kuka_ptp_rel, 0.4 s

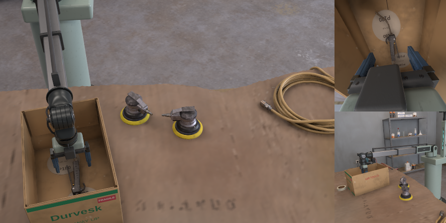R joints -9 94 292 322 0 -92 0, 1153 177 855, 2 0 -100, 16 -99 0, 94. Camera 2095 394 2000, -71 8 -70, 11 99 0

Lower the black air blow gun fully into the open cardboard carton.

PTP_REL {A1 0.00, A2 4.40, A3 -22.4, A4 -23.2, A5 0.00, A6 9.54, A7 0.01}
